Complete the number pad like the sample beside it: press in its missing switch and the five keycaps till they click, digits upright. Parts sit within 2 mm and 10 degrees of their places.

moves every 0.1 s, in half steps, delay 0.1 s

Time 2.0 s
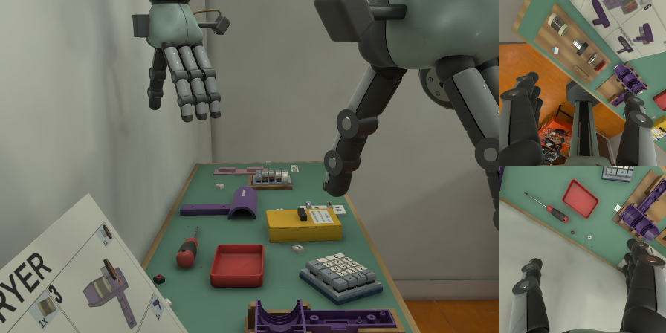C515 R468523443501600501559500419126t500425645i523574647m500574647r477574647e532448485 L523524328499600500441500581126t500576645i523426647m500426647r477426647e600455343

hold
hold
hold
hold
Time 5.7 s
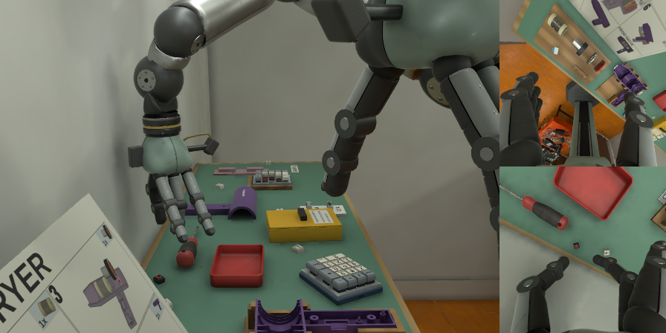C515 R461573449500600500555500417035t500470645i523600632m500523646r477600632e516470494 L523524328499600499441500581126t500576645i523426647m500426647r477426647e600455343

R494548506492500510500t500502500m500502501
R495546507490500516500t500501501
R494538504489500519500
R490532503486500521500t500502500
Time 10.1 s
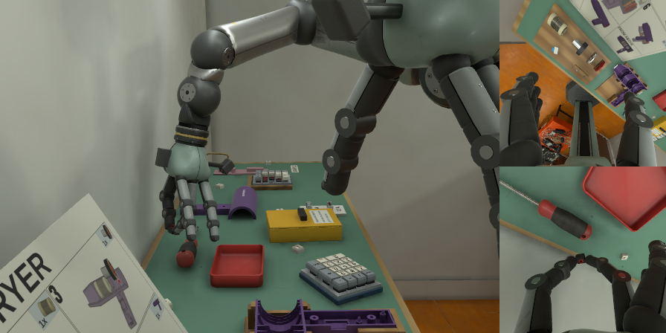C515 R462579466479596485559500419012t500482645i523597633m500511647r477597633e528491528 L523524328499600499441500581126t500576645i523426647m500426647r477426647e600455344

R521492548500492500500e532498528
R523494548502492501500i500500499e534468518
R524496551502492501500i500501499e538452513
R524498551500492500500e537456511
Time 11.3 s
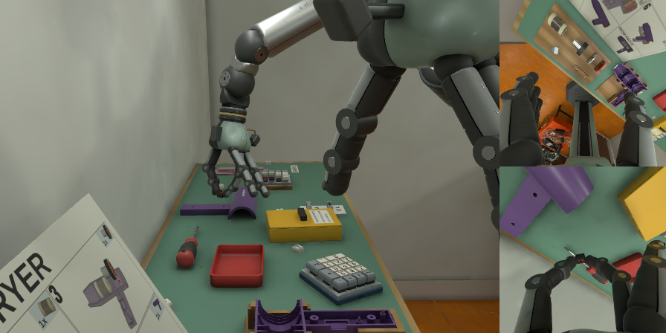C515 R482577516485596478581500442012t500482645i523597634m500511647r477597633e561471541 L523524328499600500441500581126t500576645i523426647m500426647r477426647e600455344

R547500618502478501500
R547500618500478500500
R548498617500478500500
R549498619502478501500
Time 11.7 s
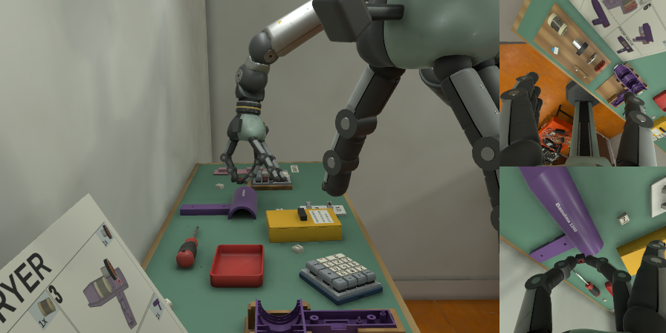C515 R492577542488596476590500456012t500482645i523597634m500511647r477597633e567468541 L523524328499600500441500581126t500576645i523426647m500426647r477426647e600455344

R547500618502478501500
R548502617500478500500
R546504611500480500500
R542506604502480501500
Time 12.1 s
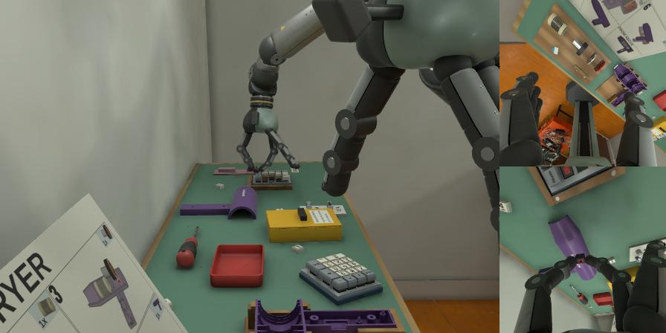C515 R501577564492596475595500469012t500482645i523597634m500511647r477597634e565469541 L523524328499600500441500581126t500576645i523426647m500426647r477426647e600455343

R537510589502482501500
R529518569502486501500
R518524545502490501500
R510522520500492500500
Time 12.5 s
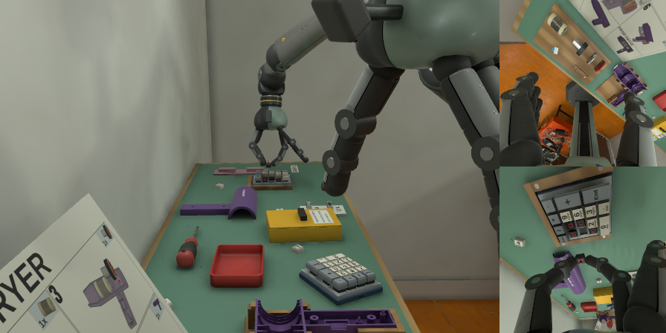C515 R510580587496597474599500484012t500482645i523597634m500511647r477597634e560476543 L523524328499600500441500581126t500576645i523426647m500426647r477426647e600455343

R504516506
R504510499502498501500
R503502499
hold
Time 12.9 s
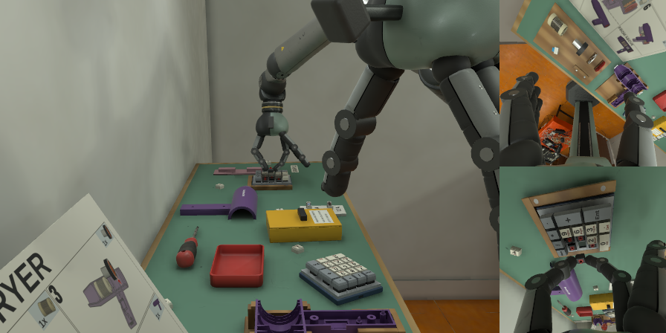C515 R511584590497597474599500489012t500482645i523597634m500511647r477597634e558480544 L523524328500600500441500581126t500576645i523426647m500426647r477426647e600455343

hold
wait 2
R504502499
R508508503500498500500
R506510502
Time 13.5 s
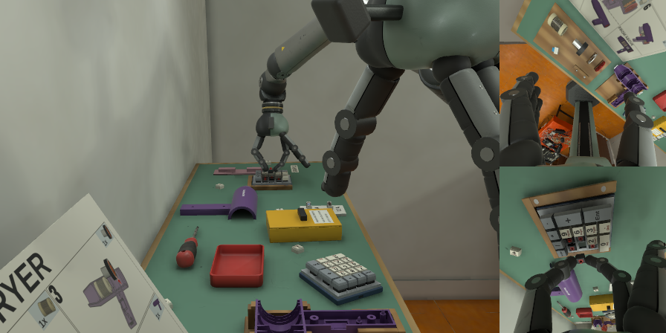C515 R511585590497597475599500489012t500482645i523597634m500511647r477597634e558480544 L523524328499600499441500581126t500576645i523426647m500426647r477426647e600455343

R504508499
R503508499
R503508499
R503506499
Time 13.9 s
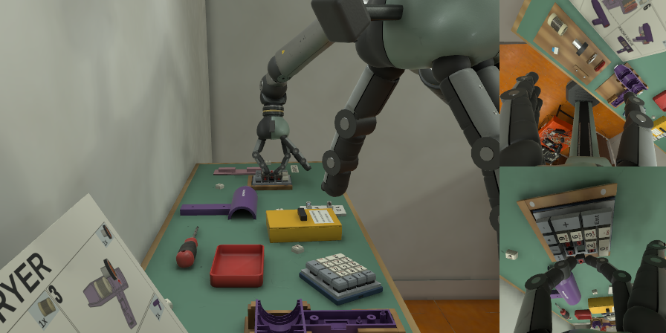C515 R511587591497597474599500489012t500482645i523597634m500511647r477597634e558482545 L523524328499600499441500581126t500576645i523426647m500426647r477426647e600455343

hold
hold
R502498501
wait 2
Rt500501500i500502498
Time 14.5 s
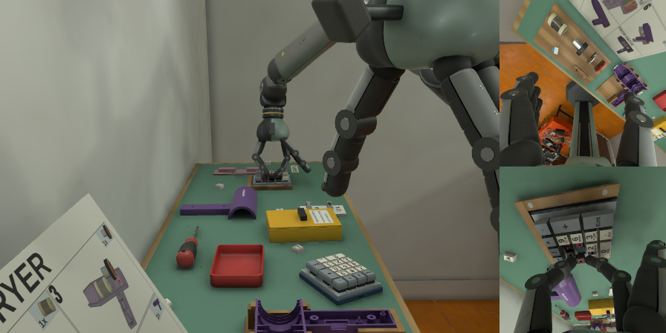C515 R511588591497597474599500489012t500482645i523597634m500511647r477597634e557482545 L523524328499600500441500581126t500576645i523426647m500426647r477426647e600455343

Ri500501499m500499500
R504498501t500499500i500501500m500501500
Ri500501499
Rt500499500m500501500
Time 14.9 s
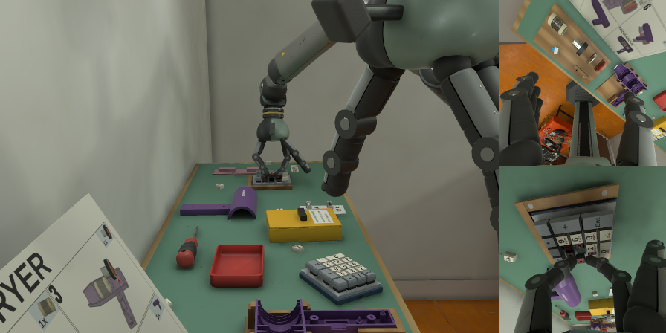C515 R511588591497597475599500489013t500481645i523596635m500512647r477597634e557482545 L523524328499600500441500581126t500576645i523426647m500426647r477426647e600455343

R503498499t500498500m500501500
Ri500499501m500501500
Rt500499500i500503498m500504500r500502498
Rt500501500i500504496m500504500r500504497
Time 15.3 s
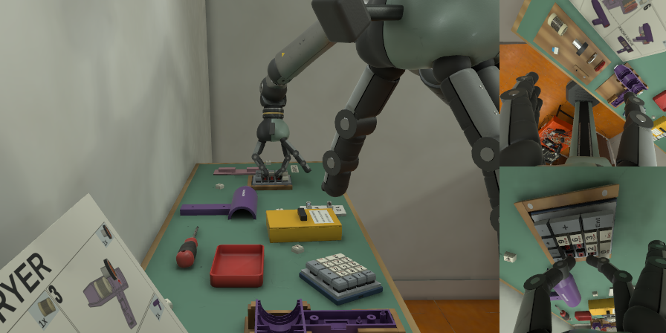C515 R511588591497597474599500489015t500480645i523597634m500513647r477597634e557483545 L523524328499600499441500581126t500576645i523426647m500426647r477426647e600455343

Ri500505496
Rt500502500r500503497
Ri500504496
Rr500501499
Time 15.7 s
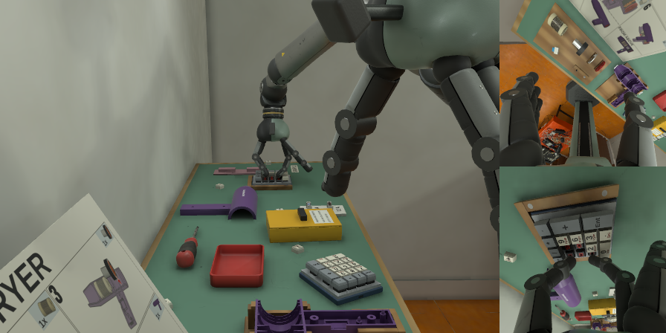C515 R511588591497597474599500489018t500481645i523600632m500517647r477601631e557482545 L523524328499600499441500581126t500576645i523426647m500426647r477426647e600455343

Ri500503497r500504496
Rr500504496
Rr500504496
hold
R503498499502500501500t500501500i500503497m500498500r500503497
R503494497511500500500t500505500m500495500
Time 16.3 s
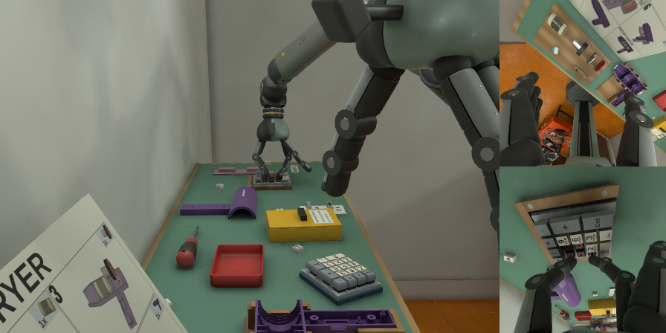C515 R511588591497597474599500489018t500481645i523600632m500517647r477599632e557482545 L523524328499600499441500581126t500576645i523426647m500426647r477426647e600455343

R502490494520500498500m500495500
R503494492527500497500m500495500
R502498494527500497500t500505500m500494500
R503502497522500497500m500495500
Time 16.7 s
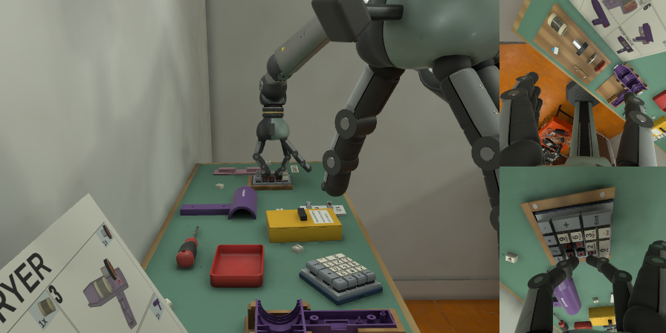C515 R511588590499599487599500489009t500485645i523599632m500512647r477599633e558476542 L523524328499600499441500581126t500576645i523426647m500426647r477426647e600455343

R503506499517500500500t500505500m500494500
R502508501t500505500m500495500
R502510501t500505500
R503514499500500500500t500501500m500498499
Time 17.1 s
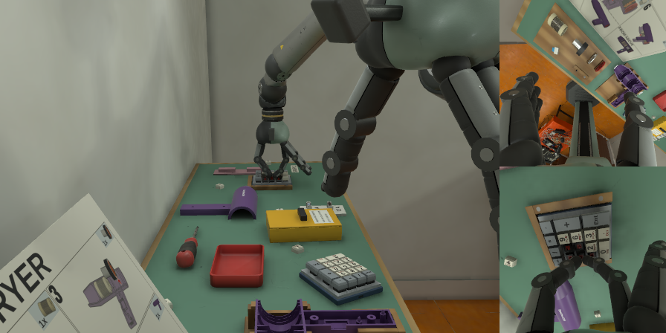C515 R511589590500600500599500490000t500490645i523599632m500506647r477599633e557472540 L523524328500600499441500581126t500576645i523426647m500426647r477426647e600455344

R503516499t500503499i500502498m500493497r500502498
R503520497t500504498i500500499m500489495r500501499
R503526497i500499501m500490496r500499500
Ri500499500
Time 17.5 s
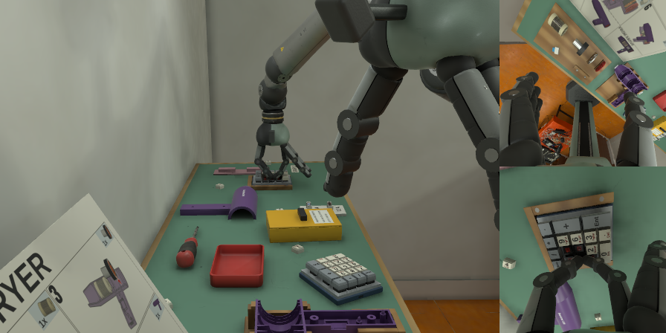C515 R511590590499600501599501489000t500491645i523598633m500506647r477598634e557473540 L524524328499600500441500581126t500576645i523426647m500426647r477426647e600455344

R501524498r500500499
hold
Ri500495503r500503498
R501522498i500495504r500504497
